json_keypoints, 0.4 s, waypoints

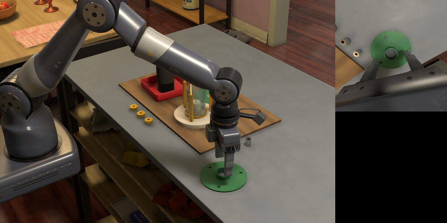R 432 -404 49, -1 0 -100, -36 -93 0, 69. Base. Camera -214 -1224 842, 44 73 -52, 85 -53 -4
{"arm": {"points": [432.9, -404.7, 169.5, 447.9, -363.0, 49.5, 416.2, -446.0, 49.5]}, "base": [0.0, 0.0, 0.000]}

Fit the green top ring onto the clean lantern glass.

{"arm": {"points": [433.6, -404.8, 164.8, 448.5, -363.5, 44.6, 416.8, -446.5, 45.0]}, "base": [-0.1, 0.0, 0.000]}
